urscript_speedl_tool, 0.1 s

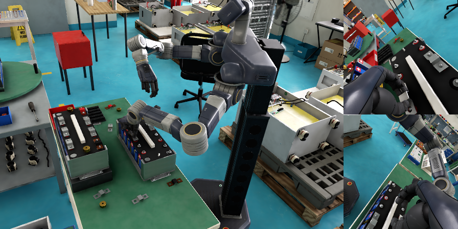R -65 643 1156, 2 100 2, 50 0 -87, 29, tips 16 25 124, 24 69 125, 6 69 125, -10 40 66, -22 39 60. L -142 821 1064, 2 100 2, 48 1 -87, 14, tips 15 -31 125, 24 -60 125, 7 -60 125, -10 -43 56, -22 -42 51. Base. Camera 962, 3 55 83, 100 -6 0

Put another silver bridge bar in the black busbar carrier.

speedl(in_tool([0.000, 0.000, 0.000, 0.00, 0.00, 0.00]), a=5) # right
rq_move(178) # right
set_thumb([0.000, 0.000, 0.000]) # right
set_index([0.000, 0.000, 0.000]) # right
set_middle([0.000, 0.000, 0.000]) # right
set_ring([0.000, 0.000, 0.000]) # right
set_little([0.000, 0.000, 0.000]) # right
speedl(in_tool([0.000, 0.000, 0.000, 0.00, 0.00, 0.00]), a=5) # left
rq_move(255) # left
set_thumb([0.000, 0.000, 0.000]) # left
set_index([0.000, 0.000, 0.000]) # left
set_middle([0.000, 0.000, 0.000]) # left
set_ring([0.000, 0.000, 0.000]) # left
set_little([0.000, 0.000, 0.000]) # left
set_base([0.000, 0.000, 0.00])
